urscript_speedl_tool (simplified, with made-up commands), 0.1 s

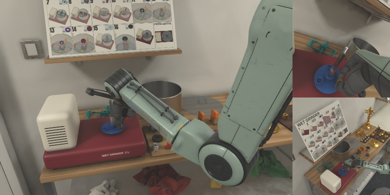R -112 450 722, -17 98 6, 22 -2 97, 1, tips 20 42 148, 21 71 150, 8 54 78, -13 51 69. Base. Camera 562, -1 43 90, 100 3 0

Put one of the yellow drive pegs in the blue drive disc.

speedl(in_tool([0.000, 0.000, 0.000, 0.00, 0.00, 0.00]), a=5)
rq_move(251)
set_thumb([0.000, -0.010, 0.000])
set_index([-0.001, 0.016, 0.001])
set_middle([0.000, 0.000, 0.000])
set_ring([0.000, 0.000, 0.000])
set_base([0.000, 0.000, 0.00])
